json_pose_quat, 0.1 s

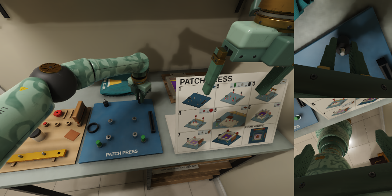R 375 -187 325, 0 -1 -100, 1 -100 1, 110. L 614 48 44, 0 2 -100, -60 -80 -2, 22. Base. Camera 175 1 490, 71 1 -71, 2 -100 0
{"right": {"position": [0.375, -0.187, 0.325], "rotation": [0.003, 1.000, 0.005, -0.001], "gripper": 0.110}, "left": {"position": [0.614, 0.048, 0.044], "rotation": [0.009, -0.948, 0.318, 0.001], "gripper": 0.022}, "base": [0.000, 0.000, 0.000]}

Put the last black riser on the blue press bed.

{"right": {"position": [0.374, -0.187, 0.325]}, "left": {"position": [0.612, 0.048, 0.040], "rotation": [0.009, -0.948, 0.317, 0.002], "gripper": 0.016}}
